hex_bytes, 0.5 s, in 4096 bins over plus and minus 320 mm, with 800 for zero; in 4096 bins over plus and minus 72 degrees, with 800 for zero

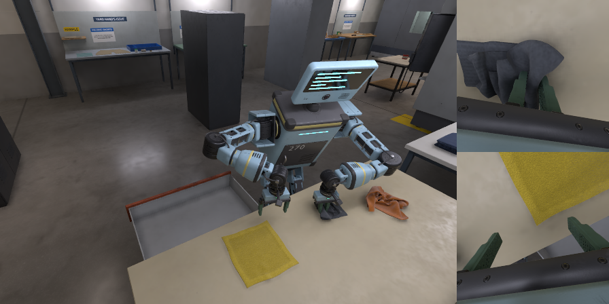R 222 822 776, 0 100 0, -98 0 -17, 110. L 510 914 875, 8 100 0, -99 8 -9, 20. Base. Camera 1756, 1 54 84, 100 -2 0

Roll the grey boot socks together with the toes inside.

8008008008008008000007ED8058038038087FEEF1800800800
